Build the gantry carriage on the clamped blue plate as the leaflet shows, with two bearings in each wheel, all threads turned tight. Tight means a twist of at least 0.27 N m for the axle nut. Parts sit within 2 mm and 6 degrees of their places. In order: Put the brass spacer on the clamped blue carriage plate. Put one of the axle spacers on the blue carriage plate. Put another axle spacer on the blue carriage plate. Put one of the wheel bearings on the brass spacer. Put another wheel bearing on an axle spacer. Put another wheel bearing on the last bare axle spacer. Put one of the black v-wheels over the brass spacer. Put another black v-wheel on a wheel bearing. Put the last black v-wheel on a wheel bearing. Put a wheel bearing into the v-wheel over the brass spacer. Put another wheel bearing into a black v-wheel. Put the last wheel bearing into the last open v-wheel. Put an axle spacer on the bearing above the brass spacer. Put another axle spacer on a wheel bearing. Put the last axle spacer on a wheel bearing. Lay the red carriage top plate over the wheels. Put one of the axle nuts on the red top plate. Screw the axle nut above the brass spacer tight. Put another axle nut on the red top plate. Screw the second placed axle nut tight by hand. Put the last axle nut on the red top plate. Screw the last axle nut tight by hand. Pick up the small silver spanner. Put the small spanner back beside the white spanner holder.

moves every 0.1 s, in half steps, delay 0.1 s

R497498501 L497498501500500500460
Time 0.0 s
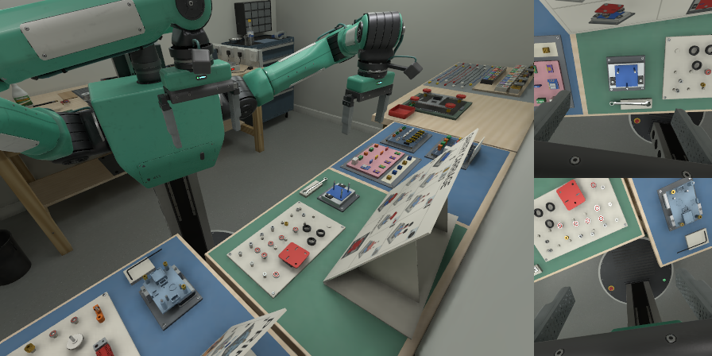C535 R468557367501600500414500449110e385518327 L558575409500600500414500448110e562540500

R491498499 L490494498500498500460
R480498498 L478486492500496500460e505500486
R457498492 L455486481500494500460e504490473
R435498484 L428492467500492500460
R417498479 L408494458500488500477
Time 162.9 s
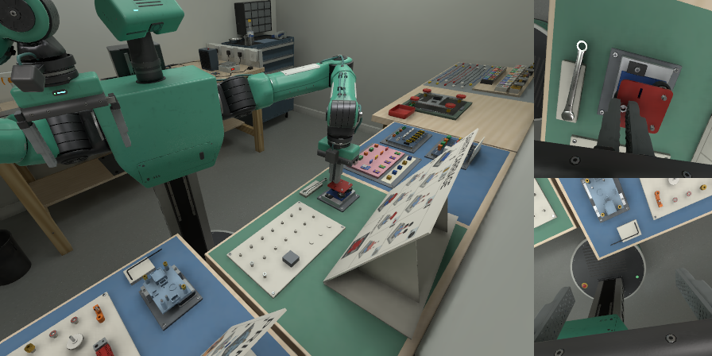C535 R417557354500600499414500449110e335530322 L546624418500600500574500433007e564565509

hold
L497502501500548500500
L497502501500596500500
L497502501500614500500
L497502501500616500500
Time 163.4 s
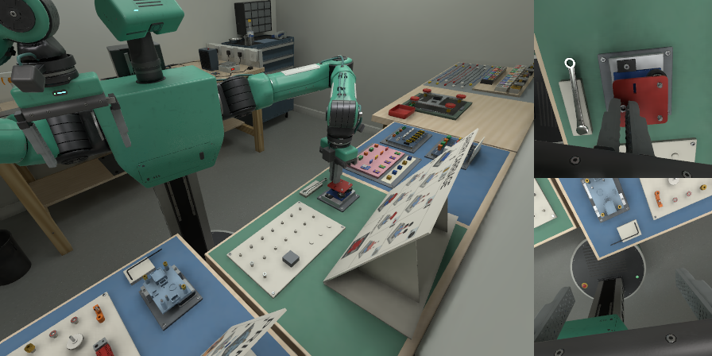C535 R417557354500600500414500449110e335530322 L546624418500600500527500404007e564566509

L497502501500616500500e499492497
L497502501500616500500
L497502501500616500500
L497502501500616500500
L497502501500616500500
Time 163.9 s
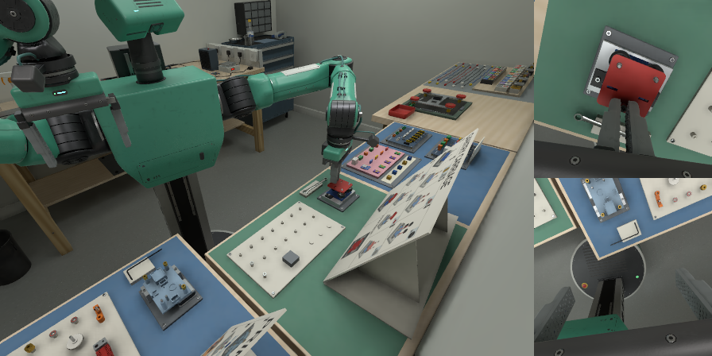C535 R417557354500600500414500449110e335530322 L546624418500600500435500424007e564566509

L497502501500616500500
L497502501500616500500e500494500
L497502501500616500500
L497502501501616498500
L497502501500616500500
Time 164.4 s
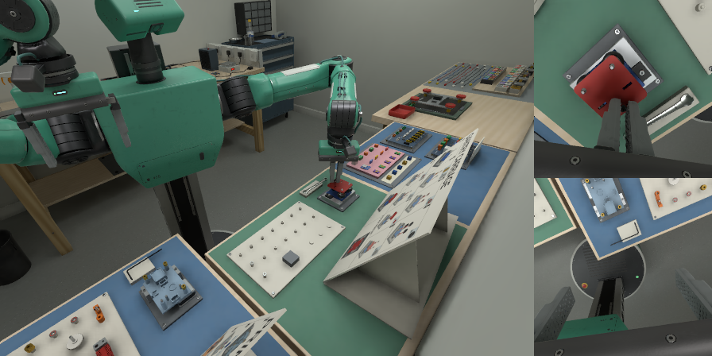C535 R417557354500600500414500449110e335530322 L546624418500600500406500533007e564566509

L497502501500616500500
L497502501500616500500
L497502501500618500500e501496496
L497502501500618500500
L497502501500616500500
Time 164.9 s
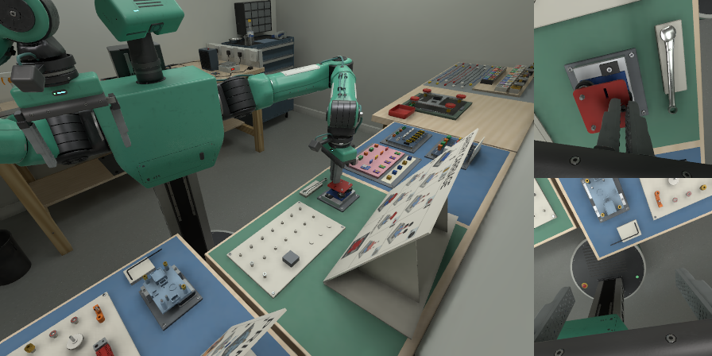C535 R417557354500600500414500449110e335530322 L546624418500600500487500599007e564566509

L497502501500614500500
L497502501500616500500e500492500
L497502501500616500500
L497502501500616500500
L497502501500608500500
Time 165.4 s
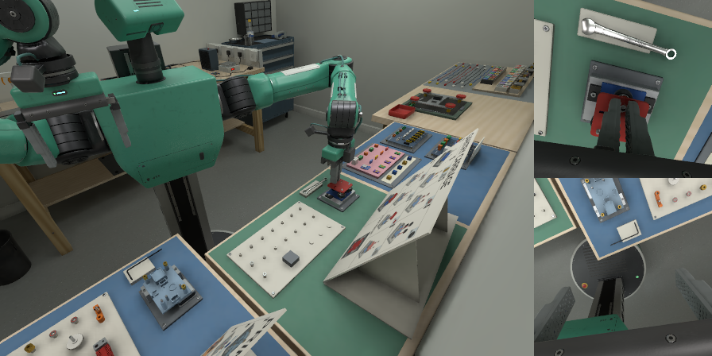C535 R417557354500600500414500449110e335530322 L546624418500600500575500566007e564565509

L497502501500566500500
L497502501500524500500
hold
hold
L497502501500498500510
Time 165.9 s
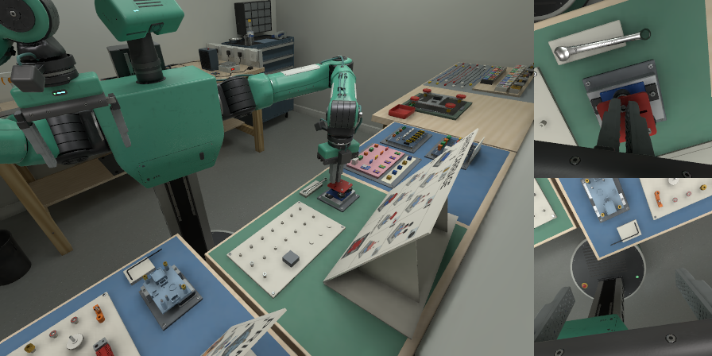C535 R417557354500600500414500449110e335530322 L546624418500600500595500531007e564566509

L497502501500498500507
L499500502
hold
L496496502498492499500
L496496502498452499500
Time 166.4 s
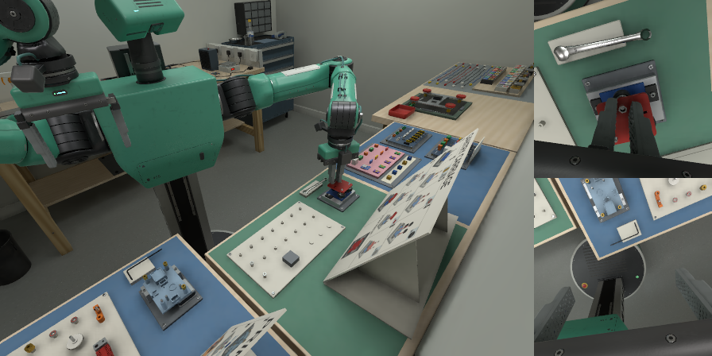C535 R417557354500600500414500449110e335530322 L546625418500600500595500532014e564566509

L499494502500408500500
L500496500500390500500e501490496
L497498501500386500500
L497496501500386500500
L497498501500386500500
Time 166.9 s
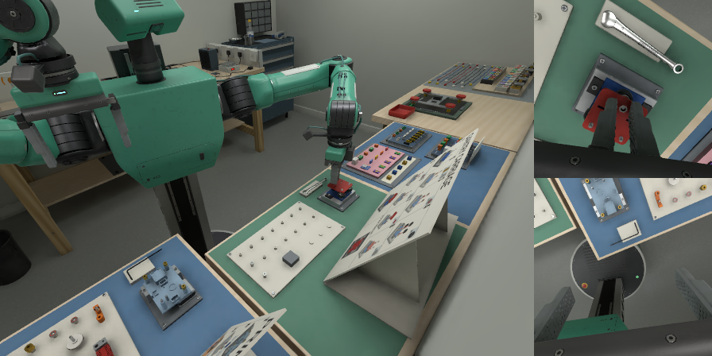C535 R417557354500600500414500449110e335530322 L546624418500600500534500594014e564565509

L499500502500384500500
L499498502500384500500
L497498501500386500500e501494498
L497498501498386499500
L497498501500386500500
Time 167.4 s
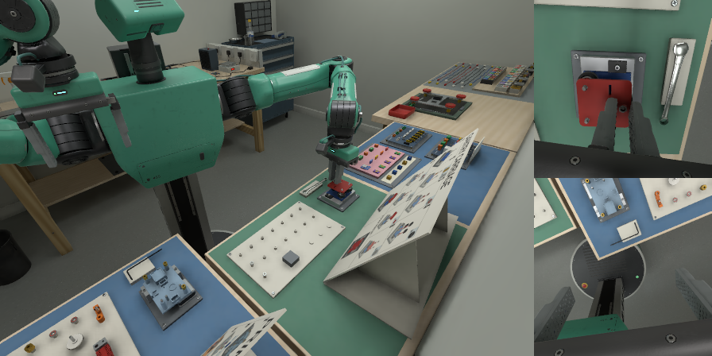C535 R417557354500600500414500449110e335530322 L546624418501600499425501566014e564566509

L497498501500384500500
L499498502500384500500
L499498502500386500500e501494496
L497498501498386499500
L497498501498386499500
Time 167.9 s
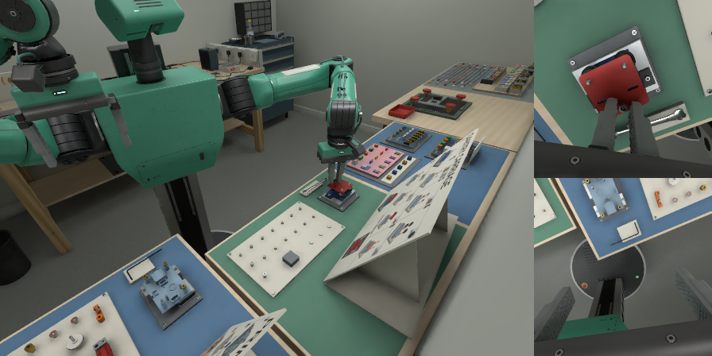C535 R417557354500600500414500449110e335530322 L546624418501600500403501474014e564566509

L499498502499384502500
L499498502499384502500e499496497
L497498501500386500500
L497498501500386500500
L497498501500386500500
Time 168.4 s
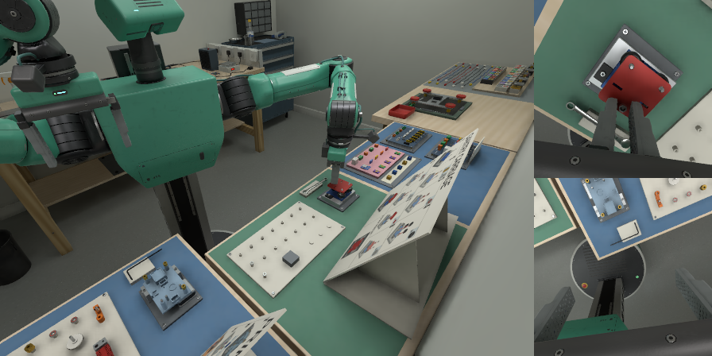C535 R417557354500600500414500449110e335530322 L546624418500600500478500402014e564566509

L499498502500386500500e501496496
L499498502498386499500
L497498501498392499500
L496498502500432500500
hold
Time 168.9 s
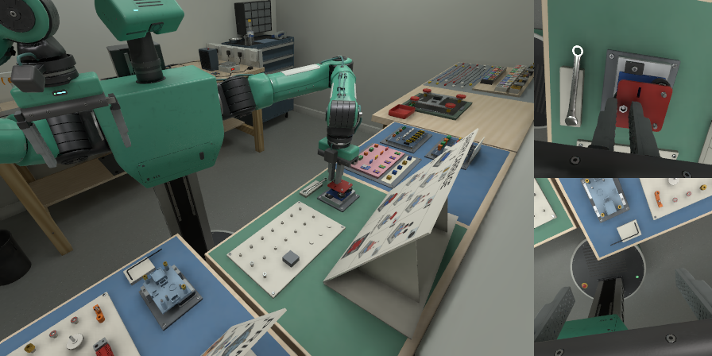C535 R417557354500600500414500449110e335530322 L546624418500600500572500430014e564566509

hold
hold
L497498501500500500486
hold
L497498501
hold
